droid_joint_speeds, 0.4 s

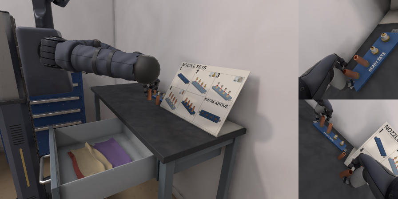R joints 80 50 -83 121 50 -77 68, 517 -154 892, 0 0 -100, 99 10 0, 9, tips 15 29 124, 15 60 126, 7 45 63, -10 42 56, -22 42 51. L joints 97 27 -114 80 57 -44 56, 699 117 859, 16 10 -98, -95 30 -12, 20, tips 15 -22 124, 15 -71 126, 7 -44 66, -10 -41 59, -22 -40 54. Torso joints 613. Base. Camera 4 -938 1147, 52 80 -30, 84 -54 3

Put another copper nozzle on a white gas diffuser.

[0.00, 0.00, 0.00, 0.00, 0.00, 0.00, 0.00, 1.00, 0.000, 0.000, 0.000, 0.000, 0.000, 0.000, 0.000, 0.000, 0.000, 0.000, 0.000, 0.000, 0.000, 0.000, 0.000, 0.04, 0.01, 0.02, 0.01, 0.04, -0.03, -0.04, 0.78, 0.000, 0.000, 0.000, 0.000, 0.000, 0.000, 0.000, 0.001, 0.012, 0.000, 0.000, 0.007, 0.000, 0.002, 0.008, 0.000, 0.000, 0.000, 0.000]
